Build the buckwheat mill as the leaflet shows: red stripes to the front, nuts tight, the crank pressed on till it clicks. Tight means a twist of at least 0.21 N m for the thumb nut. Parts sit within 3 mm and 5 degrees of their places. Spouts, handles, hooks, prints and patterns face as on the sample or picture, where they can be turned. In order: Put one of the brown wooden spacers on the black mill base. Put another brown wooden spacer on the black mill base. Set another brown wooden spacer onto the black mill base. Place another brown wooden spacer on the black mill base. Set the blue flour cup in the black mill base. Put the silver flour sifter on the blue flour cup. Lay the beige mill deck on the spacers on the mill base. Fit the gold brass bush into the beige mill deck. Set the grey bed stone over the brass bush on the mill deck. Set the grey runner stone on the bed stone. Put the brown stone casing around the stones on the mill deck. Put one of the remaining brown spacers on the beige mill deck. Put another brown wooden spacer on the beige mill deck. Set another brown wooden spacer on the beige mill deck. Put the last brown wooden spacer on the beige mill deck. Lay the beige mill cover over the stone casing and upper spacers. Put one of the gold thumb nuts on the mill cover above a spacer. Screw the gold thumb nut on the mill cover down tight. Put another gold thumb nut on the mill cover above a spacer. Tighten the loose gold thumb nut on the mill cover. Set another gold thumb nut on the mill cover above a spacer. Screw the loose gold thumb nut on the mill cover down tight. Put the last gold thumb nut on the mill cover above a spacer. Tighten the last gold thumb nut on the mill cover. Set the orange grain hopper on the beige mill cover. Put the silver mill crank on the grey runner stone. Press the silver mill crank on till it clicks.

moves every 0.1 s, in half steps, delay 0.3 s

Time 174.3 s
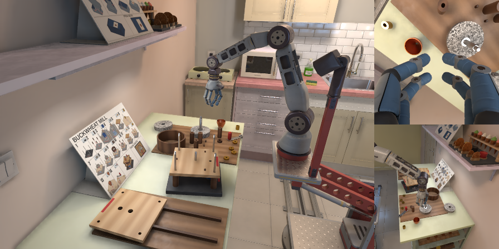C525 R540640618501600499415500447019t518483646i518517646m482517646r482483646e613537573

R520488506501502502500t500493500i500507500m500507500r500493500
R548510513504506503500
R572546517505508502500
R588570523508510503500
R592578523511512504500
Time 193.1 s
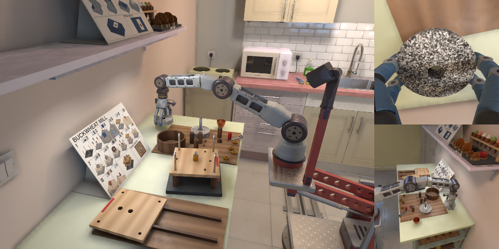C525 R464670623500600500459500409104t519440647i518560647m482558647r482438647e553604588

R535448404500484500500
R535448404501482502500
R535448404501480502500
R537448403498480501500
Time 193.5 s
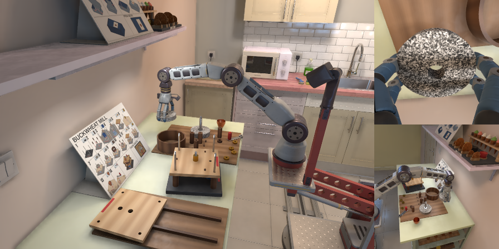C525 R471656605499600500469500405104t519440647i518560647m482558647r482438647e562583577

R536452402498482501500
R536454402499480503500
R536456402499480503500
R537458401498480501500
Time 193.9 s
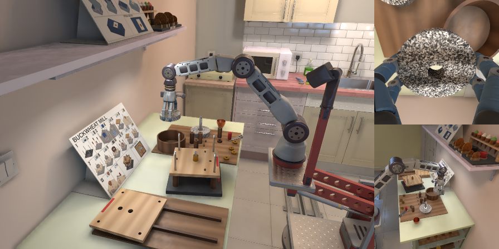C525 R478647586497600500482500402104t519440647i518560647m482558647r482438647e572570567

R537462399500480500500
R537464399500480500500
R537466399498480501500
R538468398498480501500
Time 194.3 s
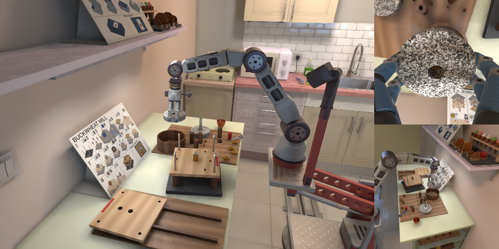C525 R485639565496600499496499400104t519440647i518560647m482558647r482438647e582561558

R538472396499480503500
R538476396499480503500
R538478396498482501500
R539478395498484501500
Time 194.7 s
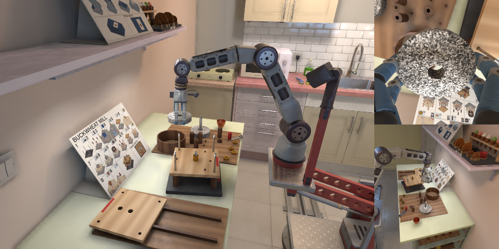C525 R493632544495600498510499401104t519440647i518560647m482558647r482438647e590555550

R539480395498484501500
R540482397498484501500
R538486398498484501500
R537502401498486501500
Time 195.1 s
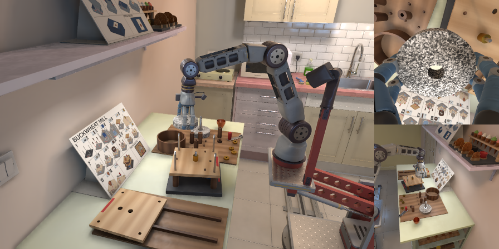C525 R501629523494600497523499403104t519440647i518560647m482558647r482438647e597552543

R533528410500488500500
R522560439
R510578469
R503576492
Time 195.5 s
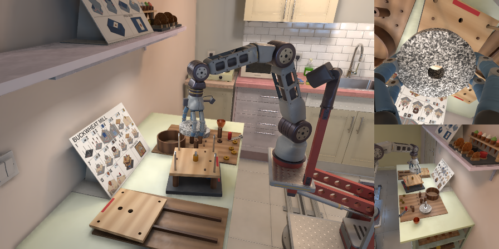C525 R509627502493600496533498406104t519440647i518560647m482558647r482438647e601551537

R502554499
R501526502
hold
hold
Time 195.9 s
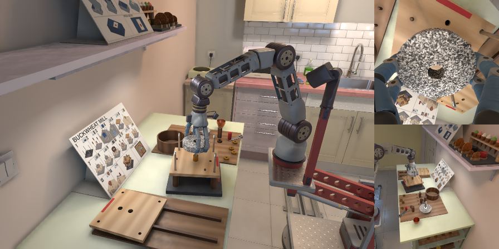C525 R512642493494600496536499407104t519440647i518560647m482558647r482438647e599552533

hold
hold
Rt499539498i501438490m501440489r501563490
Ri501438490m501440489r501563490
R500494500i501439490m501440489r501563490
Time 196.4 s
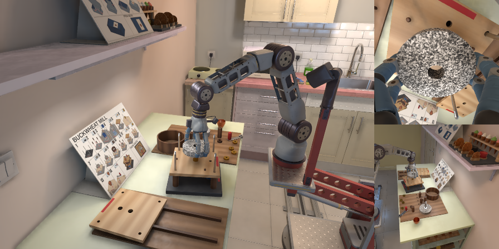C525 R512646493494600496536499407104t519440647i518560647m482558647r482438647e599553533

Ri501439490m501440489r501563490
Ri501439490m501440489r501563490
Ri501439490m501440489r501563490
Ri501439490m501440489r501563490
R500498500i501439490m501440489r501563490
R500502500i501439490m501440489r501563490
R500506500i501439490m501440489r501563490
R500508500i501439490m501440489r501563490
R500506500i501439490m501440489r501563490
R500506500i501439490m501440489r501563490
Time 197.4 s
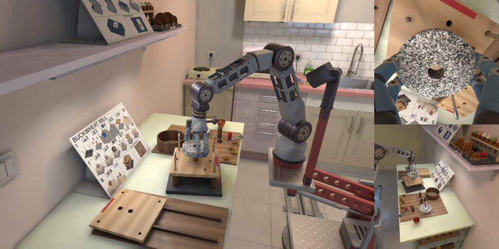C525 R512646493493600496536499407104t519440647i518560647m482558647r482438647e598553533

R500506500i501439490m501440489r501563490
R500508500i501439490m501440489r501563490
R503506501i501439490m501440489r501563490
R503506501i501439490m501440489r501563490
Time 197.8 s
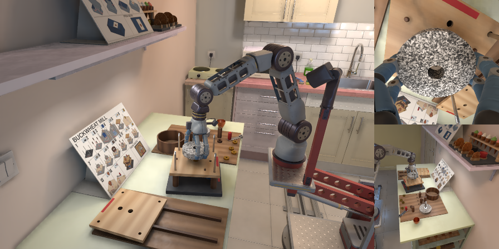C525 R512648493493600496536499407104t519440647i518560647m482558647r482438647e598553532

R502506499i501438490m501440489r501563490
R500506500i501438490m501440489r501563490
R500506500i501438490m501440489r501563490
R500506500i501438490m501440489r501563490
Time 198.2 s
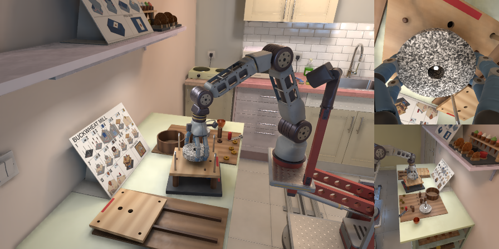C525 R512651493494600496536499407104t519440647i518560647m482558647r482438647e597554532

R500506500i501438490m501440489r501563490
Ri501438489m501440488r501563489
Ri501438489m501440488r501563489
Ri501438490m501440489r501563490
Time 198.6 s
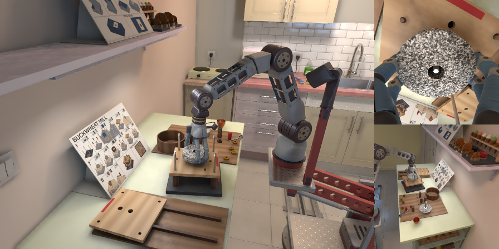C525 R512653493493600496536499407104t519440647i518560647m482558647r482438647e596554532

Ri501438490m501440489r501563490
R500500500i501438489m501440488r501563489
R500512500i502438489m501440488r501563489
R500522500i502438489m501440488r502563489
R500522500i502438490m502440489r502563490
R500512500i502438490m502440489r502563490
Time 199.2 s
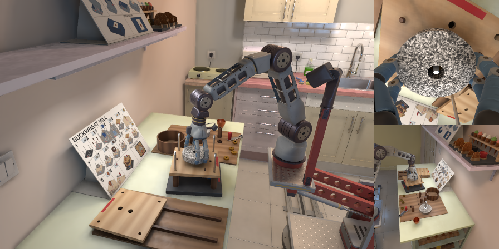C525 R512654493493600496536499407104t519440647i518560647m482558647r482438647e596554532

R500504500i502438489m502440488r502563489
Ri502438489m502440488r502563489
Ri502438489m502440488r502563489
Ri502438489m502440488r502563489
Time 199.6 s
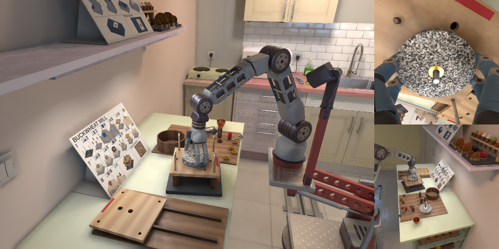C525 R512659493494600496536499407104t519440647i518560647m482558647r482438647e595555531

R502502499t499526501i501458498m501459497r501543498
Rt500506501i500490501m500490501r500510501
Rt500499500i500501500m500501500r500499500
R501502502
hold
Rt500499500i500500501m500500501r500500501
R500500500t500497500i500503501m500503501r500497501
Rt500492499i500508500m500508500r500493500
Rt500491499m500508499
Rt500495499r500497499
Rt500499500i500500499r500501500
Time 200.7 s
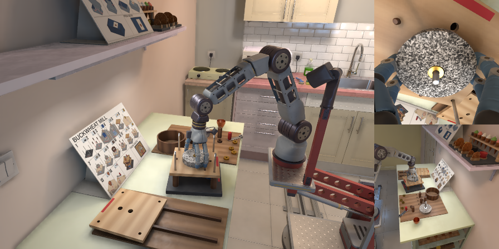C525 R512659493494600496536499407112t519436647i518564648m482562647r482434647e595555531

R500498500t500502501m500501500r500501500
R500488500
R500476500t500501500
R500464500
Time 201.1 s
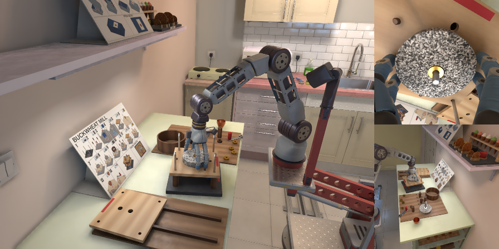C525 R512659493494600496536499407125t519429646i518570647m482569646r482430646e595555531

R499454503t500502500i500497500m500497500r500503500
R500444509500502500500t500505500i500493500m500494500r500506500
R502440519499504498500t500508500i500491500m500491500r500509500
R504446536499508498500t500510500i500490500m500490500r500510500
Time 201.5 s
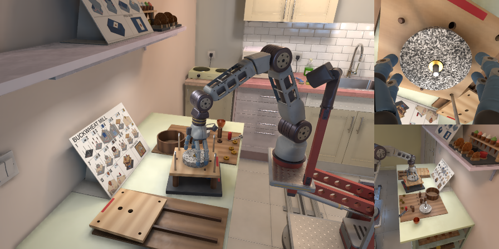C525 R512653493493600496536499407123t519430647i518569646m482570647r482430646e596554532

R502456552499510498500t500508500i500490500m500490500r500511500
R504472565500510500500t500507500i500489500m500489500r500511500
R504482571502510499500t500505500i500489500m500489500r500511500
R505492573501510497500t500506500i500488500m500489500r500511500
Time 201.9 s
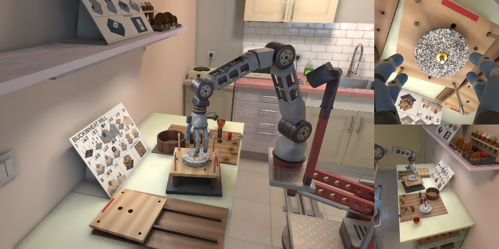C525 R512642499494600496532498405102t519441647i518558646m482559647r482441647e600552535

R503498573501512497500t500507500i500488500m500489500r500511500
R503502573501512497500t500508500i500488500m500488500r500511500
R503502573501512497500t500508500i500489500m500488500r500512500
R505502573501512497500t500509500i500489500m500488500r500512500
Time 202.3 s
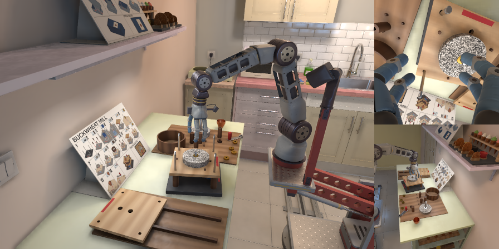C525 R513639513495600496525497403081t519448647i518545646m482546647r482454647e604549540

R505502573502512499500t500508500i500488500m500488500r500512500
R506504574502514499500t500509500i500488500m500488500r500512500
R504504575499514498500t500510500i500495500m500495500r500507500
R503504573501514497500t500511500i500496500m500495500r500505500
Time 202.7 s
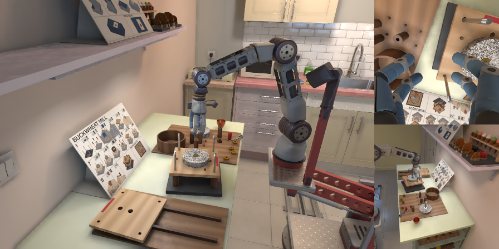C525 R514639528496600497517497401056t519459647i518531646m482532647r482468647e606548545

R503506573501512497500t500511500i500497500m500496500r500504500
R505504573502514499500t500506500
R505506573502514499500t500506500i500498500
R505506573502514499500t500505498i500494498m500493498r500506498
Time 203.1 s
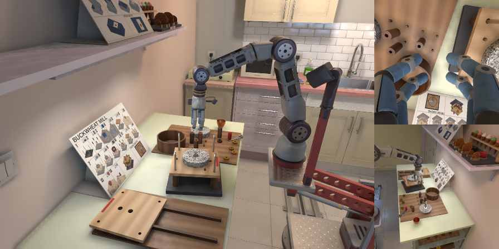C525 R515640543497600497507498400035t519472647i518523646m482523647r482477647e607548550

R503508573501512497500t500501500i500500501m500499500r500501500
R503506573501512497500t500501500i500501500m500501500r500499500
R503508573502512499500i500502501
R505508573502514499500
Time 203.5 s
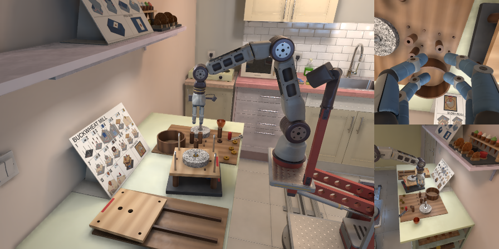C525 R516641558497600498498498400023t519480646i518518646m482518646r482482646e607548554

R505508573502512499500
R503508573501512497500
R503508573501512497500
R503510573502510499500
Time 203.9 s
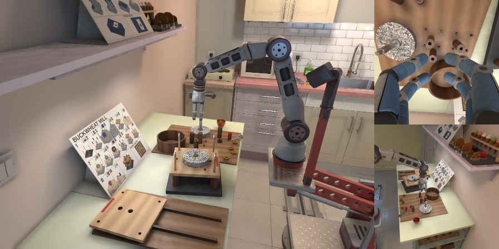C525 R516643573498600498489498401025t519480647i518520647m482520646r482480646e606548558

R504510571502510499500
R504514571502510499500
R505516566502508499500
R504516556502506499500
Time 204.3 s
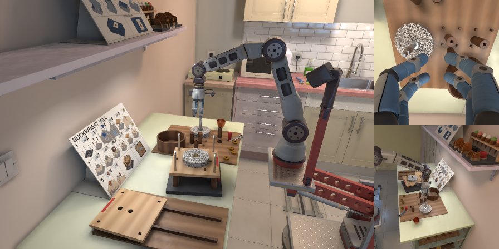C525 R517644589499600499481499402025t519480647i518520647m482520646r482480646e604549563

R502518543
R502520528500502500500
R500516515500502500500
R501510506
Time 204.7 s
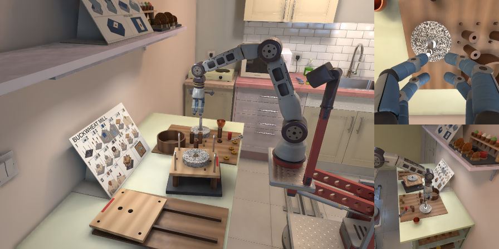C525 R518648601500600500476500403025t519480647i518520647m482520646r482480646e601551568

hold
hold
hold
R499508498
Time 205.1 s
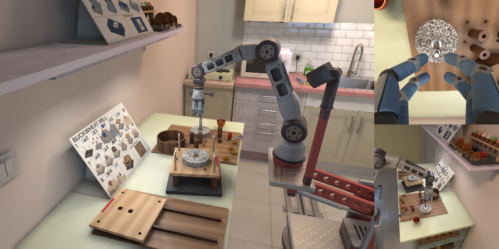C525 R518650604500600499475500403025t519480647i518520647m482520646r482480646e599552570

R497520499
R497536499
R500546500
R502554499
R500556500
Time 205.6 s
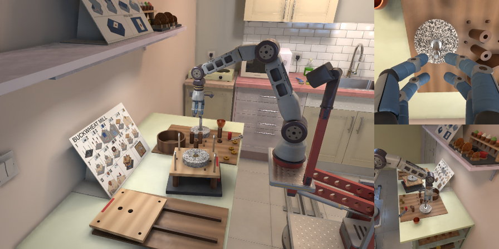C525 R518653604500600500475500403025t519480647i518520647m482520646r482480646e599553571

R500556500
R500550500
R500540500
R500528500t500502500i500498500m500499500r500501500
